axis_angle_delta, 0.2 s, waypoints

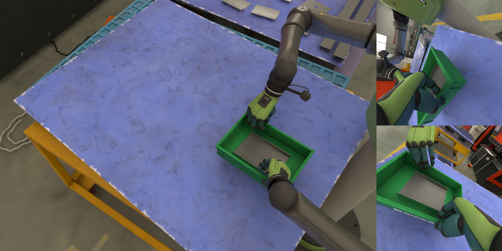R 484 0 1044, -16 -6 -99, 70 69 -16, 0, tips 14 43 124, 20 55 125, 4 59 125, -13 62 121, -28 63 109. L 487 211 1046, 38 -28 -88, 58 82 0, 0, tips 16 -37 124, 18 -50 124, 7 -50 124, -12 -50 122, -28 -50 109. Camera 688 665 1995, 6 -56 -83, -100 -9 -1

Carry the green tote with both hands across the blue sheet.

right position: 2.7 4.4 0.1; rotation: 0.63 -0.73 -0.26 0.6; thumb: 0.7 3.1 -1.7; index: 0.0 -2.1 -1.0; middle: 0.1 -0.9 -0.4; ring: 0.0 -0.2 0.0; little: 0.0 -0.2 0.0
left position: 2.8 4.3 0.1; rotation: 0.18 -0.25 0.95 0.3; thumb: 0.2 -3.5 -1.8; index: 0.1 1.3 -0.6; middle: -0.3 0.9 -0.4; ring: 0.1 0.5 -0.3; little: 0.0 0.0 0.0
